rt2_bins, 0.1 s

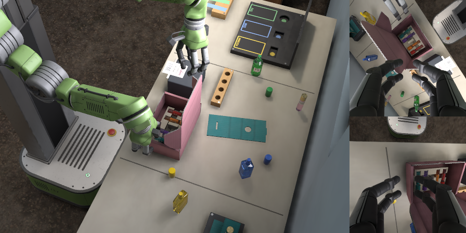R 519 -185 912, -1 25 -97, -1 97 25, 30, tips 18 -23 146, 18 23 147, -18 23 147, -18 -23 146. L 582 24 1070, 6 -22 -97, -79 58 -18, 20, tips 18 18 146, 18 -18 147, -18 -18 146, -18 18 146. Base. Camera 852 -795 2094, -20 51 -83, 93 37 0

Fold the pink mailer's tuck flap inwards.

0 128 128 128 128 128 128 194 128 128 128 128 128 128 128 128 128 128 128 128 133 125 130 113 141 150 214 128 128 128 128 128 128 128 128 128 128 128 128 128 128 128
